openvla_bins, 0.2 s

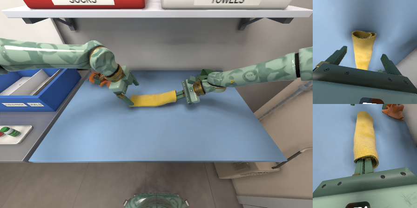R 84 -31 539, -79 28 55, -18 -96 23, 3. L -109 -53 501, 35 45 82, 13 -89 43, 102. Base. Head 0 50. Camera 1229, 0 -64 -77

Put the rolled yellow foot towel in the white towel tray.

128 128 128 128 128 128 0 130 131 127 107 116 110 236 128 128 128 128 128
